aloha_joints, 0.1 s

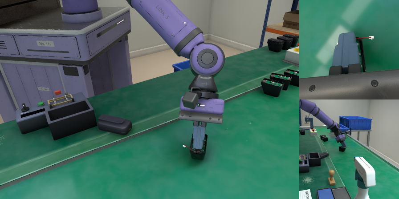R joints 51 81 27 53 -77 47 -85, 855 -684 48, 0 -54 -84, -100 0 -1, 0. Camera 878 -1100 413, -26 82 -51, 96 28 -5
[0.882, 1.408, 0.469, 0.919, -1.340, 0.818, -1.486, 0.00]

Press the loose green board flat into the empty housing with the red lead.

[0.881, 1.415, 0.468, 0.915, -1.340, 0.817, -1.487, 0.00]
